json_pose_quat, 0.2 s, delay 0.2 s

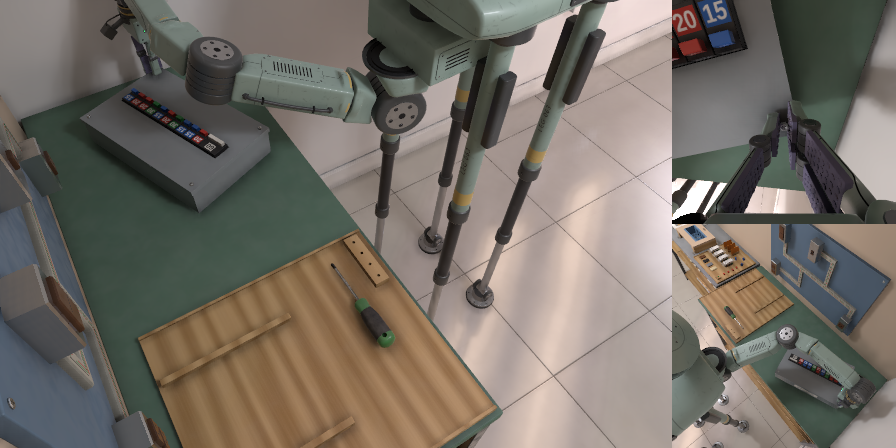R 574 -490 95, 0 0 -100, 10 -99 0, 7. Base. Camera 792 680 923, -32 -51 -80, -84 54 -1
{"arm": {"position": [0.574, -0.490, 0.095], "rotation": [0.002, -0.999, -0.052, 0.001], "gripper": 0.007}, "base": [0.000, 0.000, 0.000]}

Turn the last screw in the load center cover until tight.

{"arm": {"position": [0.572, -0.496, 0.095], "rotation": [0.002, -0.916, 0.401, 0.000], "gripper": 0.000}}
